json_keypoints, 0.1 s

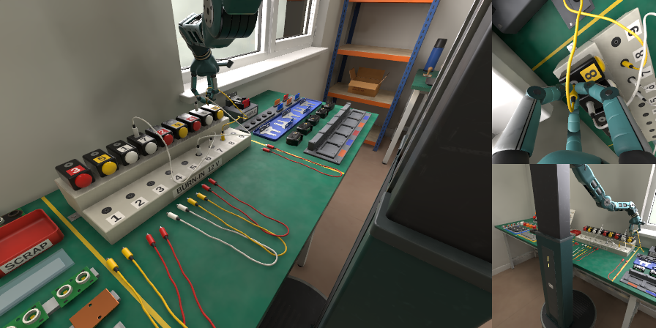R 554 -276 150, 0 -1 -100, -44 90 -1, 7, tips 0 -11 151, 9 5 151, -11 6 150. Base. Camera -50 304 442, 48 -66 -58, -80 -60 2
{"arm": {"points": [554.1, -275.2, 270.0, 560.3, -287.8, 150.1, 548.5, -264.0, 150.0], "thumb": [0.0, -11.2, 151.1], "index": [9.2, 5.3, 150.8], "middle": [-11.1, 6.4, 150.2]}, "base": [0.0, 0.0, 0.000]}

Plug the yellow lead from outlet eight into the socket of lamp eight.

{"arm": {"points": [554.0, -275.1, 264.3, 558.5, -284.6, 144.4, 549.7, -266.7, 144.3], "thumb": [0.0, 5.8, 141.6], "index": [-12.3, -6.2, 135.8], "middle": [9.4, -5.6, 136.2]}, "base": [0.1, 0.0, 0.000]}
